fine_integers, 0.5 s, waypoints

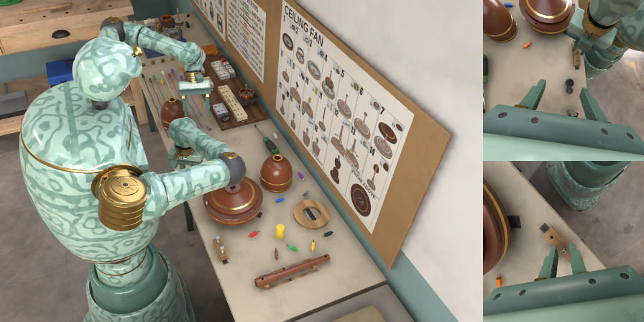R 294 131 36, 0 -1 -100, -88 48 0, 23. L 379 277 177, -13 -48 -87, -97 26 0, 66. Base. Camera 104 -901 1103, 25 67 -70, 93 -36 -1
29384,13065,3559,15955,-26985,89,2268,37925,27732,17726,16400,-21317,4367,6645,0,0,0

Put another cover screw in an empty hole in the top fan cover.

29443,13105,2961,16057,-27023,80,2268,37928,27753,17682,16331,-21286,4320,6644,-10,41,12
